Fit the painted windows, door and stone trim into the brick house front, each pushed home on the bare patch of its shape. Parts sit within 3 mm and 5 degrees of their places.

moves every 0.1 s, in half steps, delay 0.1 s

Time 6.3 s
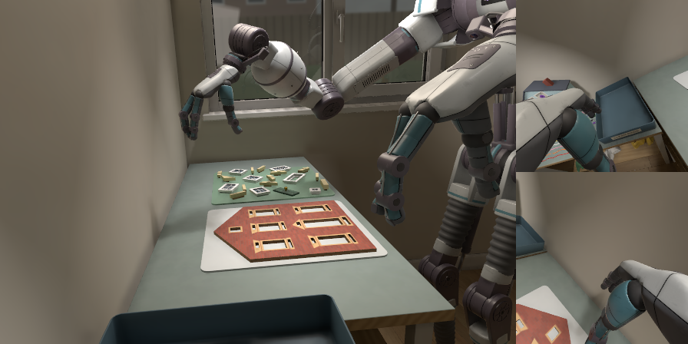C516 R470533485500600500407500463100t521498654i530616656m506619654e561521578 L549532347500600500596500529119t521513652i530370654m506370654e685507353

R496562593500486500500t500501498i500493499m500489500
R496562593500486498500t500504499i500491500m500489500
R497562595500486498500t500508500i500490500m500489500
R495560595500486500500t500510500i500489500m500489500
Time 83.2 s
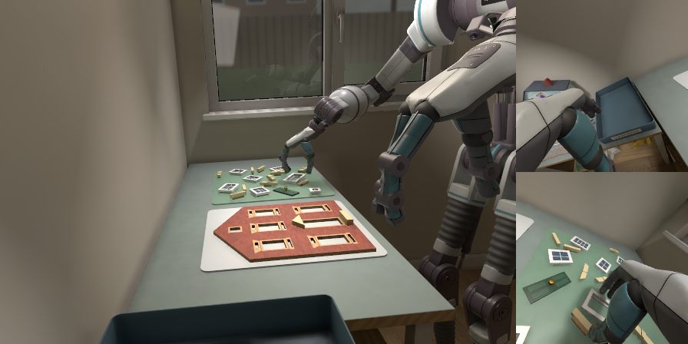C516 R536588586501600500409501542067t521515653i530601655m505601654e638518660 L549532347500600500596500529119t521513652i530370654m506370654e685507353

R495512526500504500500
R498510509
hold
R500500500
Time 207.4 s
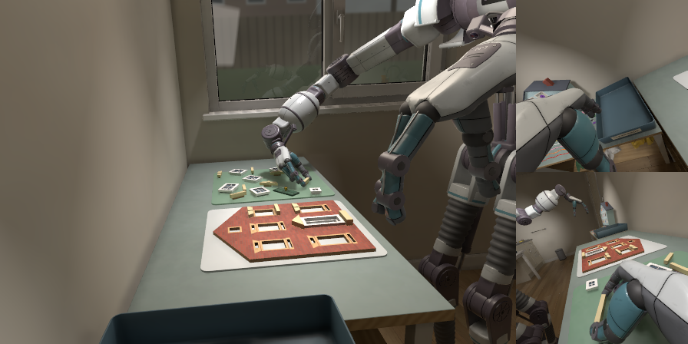C516 R542596572566569470459499409038t521518653i521596655m509555583e596497654 L549532347500600500596500529119t521513652i530370654m506370654e685507353

R500504500
hold
hold
Rt500502500i500498500
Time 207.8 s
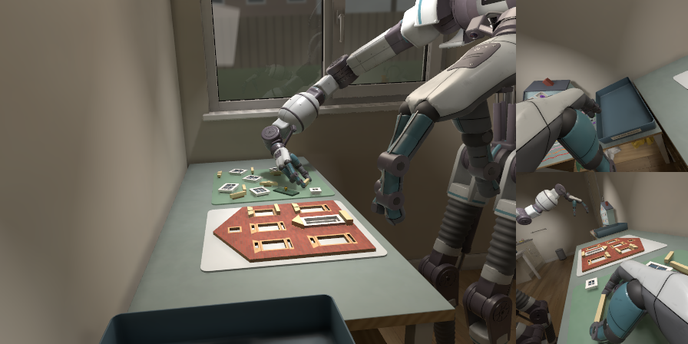C516 R542596572566569470459499409038t521518653i521596655m509555583e596497654 L549532347500600500596500529119t521513652i530370654m506370654e685507353

Rt500499500i501500500
Ri500501500
Rt500499500
Rt500499500i500501500
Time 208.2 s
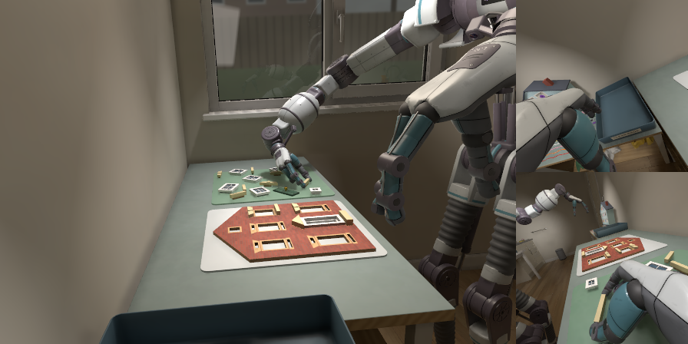C516 R542596573566569470459499409039t521517653i521598655m509555583e596497654 L549532347500600500596500529119t521513652i530370654m506370654e685507353

Rt500498500i500502500
Rt500494500i500506500m500500501
Rt500492500i500509500m500499505
Rm500500507
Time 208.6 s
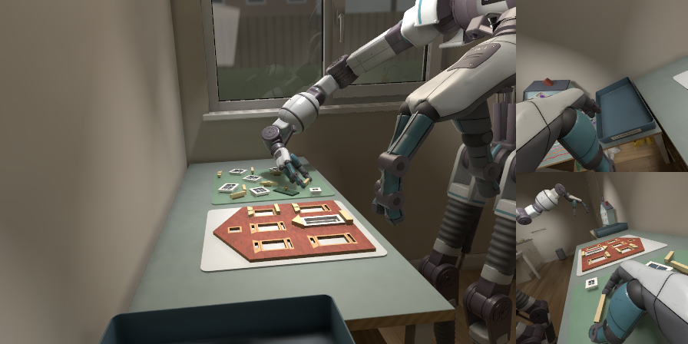C516 R542596573566569470459499409045t521513653i521602655m509555584e596497654 L549532347500600500596500529119t521513652i530370654m506370654e685507353

Rm500500507
Rm500500505
hold
hold
hold
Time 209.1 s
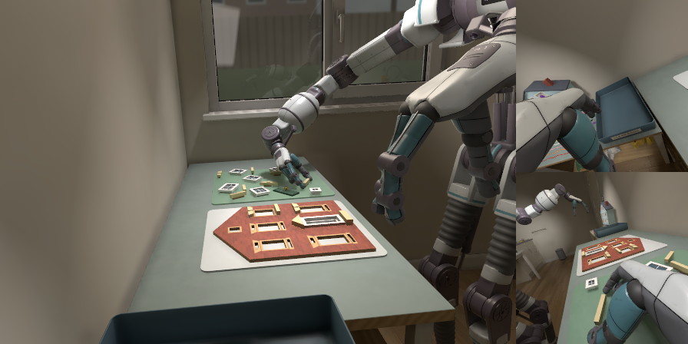C516 R542596573566569470459499409052t521508653i521607655m509554592e596497654 L549532347500600500596500529119t521513652i530370654m506370654e685507353

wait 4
R500498500
R500496500
R500480500
R500460500
R500454500502500508500
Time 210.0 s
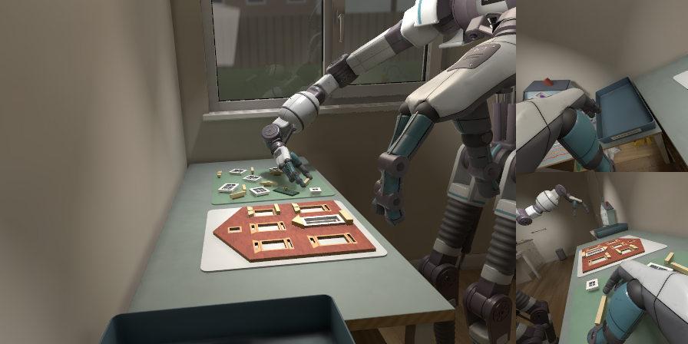C516 R542594572566569470459499409052t521508653i521607655m509554592e597496654 L549532347500600500596500529119t521513652i530370654m506370654e685507353

R504468499509500521500
R508482498513500532500e518444533
R508486498516500535500e521444532
R505486497516500535500e523448530
